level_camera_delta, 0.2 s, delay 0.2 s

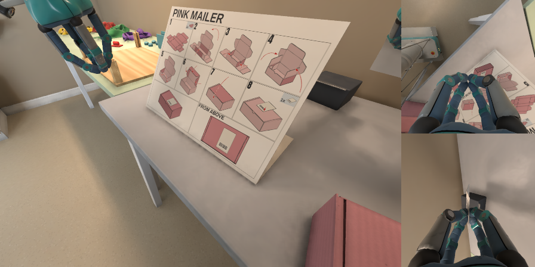R 420 79 366, 52 75 41, -85 46 25, 0, tips 0 -7 123, 6 0 124, 0 7 124, -7 0 122. L -193 107 320, 16 97 17, -71 -1 70, 4, tips 0 9 123, 9 0 124, 0 -9 123, -9 0 123. Base. Head -2 42. Camera 1101, 0 66 75, 100 0 0

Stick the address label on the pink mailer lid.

R501501488499500500500t500506497i489500494m500489494r509500494 L500501500500500500499t500500500i499500500m500501500r501500500 B500500500
